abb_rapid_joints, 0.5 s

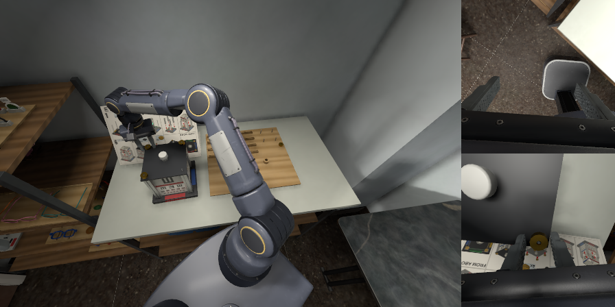R joints -2 56 24 58 -40 79 -131, 612 -110 1042, 0 0 -100, 35 94 0, 35. L joints 4 9 -1 90 -20 79 -2, 423 331 1174, 0 0 -100, 0 -100 0, 110. Torso joints 593. Base. Head -42 52. Camera 29 -50 1600, 45 -41 -79, -67 -74 0
T_ROB_R: MoveAbsJ [-2.1,56.0,24.3,57.6,-40.2,79.0,-130.8], vmax, fine, tool0;
T_ROB_R: g_MoveTo 35.3;
T_ROB_L: MoveAbsJ [4.5,9.3,-1.2,90.0,-20.1,79.3,-2.1], vmax, fine, tool0;
T_ROB_L: g_MoveTo 110.0;
Set_torso [593.2];
Set_base [0.0,0.0,0.0];
Set_head [-42.2,52.0];

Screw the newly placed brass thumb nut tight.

T_ROB_R: MoveAbsJ [0.7,57.2,30.6,57.7,-45.3,80.7,-159.4], vmax, fine, tool0;
T_ROB_R: g_MoveTo 14.3;
T_ROB_L: MoveAbsJ [4.5,9.3,-1.2,90.1,-20.1,79.2,-2.1], vmax, fine, tool0;
Set_torso [594.2];
